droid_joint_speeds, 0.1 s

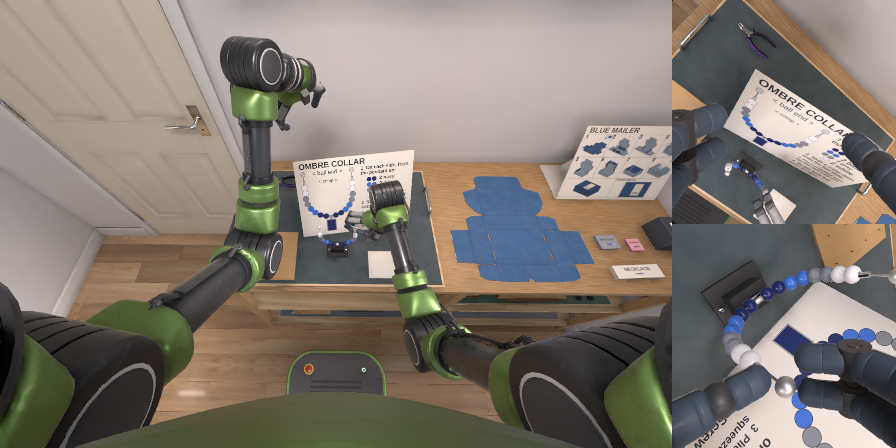R joints -13 9 96 -4 -107 -56, 533 -53 982, 22 54 -81, 30 75 58, 13, tips 0 -16 129, 12 14 131, -12 15 131. L joints -11 37 113 20 -97 141, 666 96 1328, 41 8 -91, 56 -81 18, 72, tips 0 45 145, 12 -43 147, -12 -44 146. Torso joints 780. Base. Camera 101 0 1769, 50 1 -87, 1 -100 0

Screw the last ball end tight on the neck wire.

[0.05, 0.37, -0.50, -0.02, 0.29, -2.11, 0.89, 0.000, 0.000, 0.000, 0.000, 0.000, 0.000, 0.000, 0.000, 0.000, 0.00, 0.00, 0.01, 0.00, 0.00, 0.00, 0.43, 0.000, 0.000, 0.000, 0.000, 0.000, 0.000, 0.000, 0.000, 0.000, 0.000, 0.000, 0.000, 0.00]
